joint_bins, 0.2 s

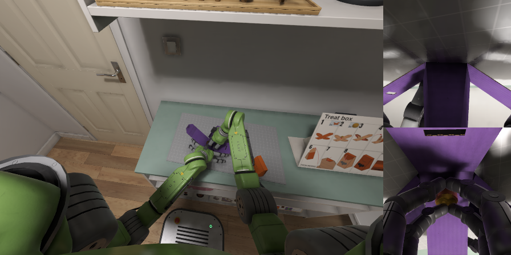R joints -12 -13 64 53 153 119 -8, 513 -50 833, 8 25 -97, -95 32 0, 0, tips 19 -8 146, 18 5 146, -18 7 145, -18 -6 145. L joints -36 -28 37 95 7 -73 -51, 476 -29 819, 65 -23 -73, 33 94 0, 126, tips 19 101 127, 18 -101 129, -18 -102 129, -18 102 129. Torso joints 691. Base. Camera 104 11 1528, 58 9 -81, 15 -99 0

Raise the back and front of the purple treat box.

128 128 128 128 128 128 128 0 128 128 128 128 128 128 128 128 128 128 128 128 128 128 129 128 129 127 128 255 128 120 135 128 136 133 128 136 134 128 120 133 128 128 128 128
